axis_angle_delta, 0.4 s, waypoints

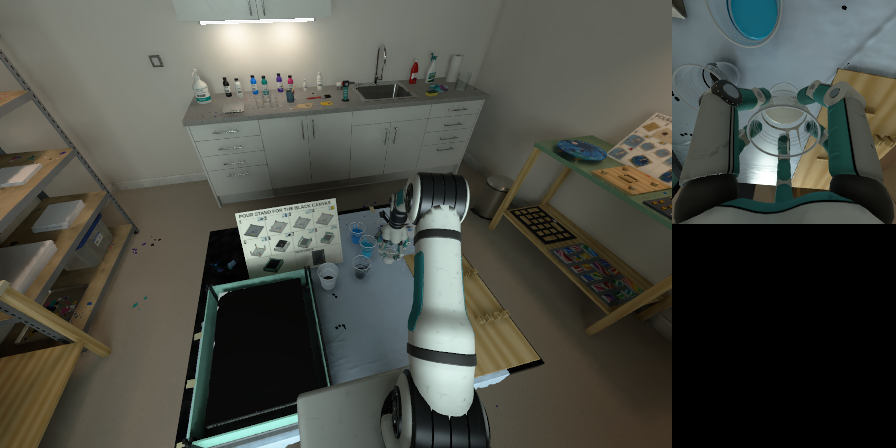R 645 -210 139, 0 0 -100, -70 -71 0, 61, tips 0 -38 146, 36 -12 146, 23 32 146, -23 31 146, -36 -12 146. Base. Camera 24 167 961, 70 -16 -70, -23 -97 0

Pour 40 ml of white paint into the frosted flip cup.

position: 0.4 7.2 3.7; rotation: 0.71 -0.70 -0.08 8.2; gripper: 4.7; thumb: 0.0 0.5 -0.1; index: -0.7 0.2 -0.2; middle: -0.5 -0.7 -0.2; ring: 0.5 -0.5 -0.2; little: 0.7 0.3 -0.2
base: 0.0 0.0 0.0
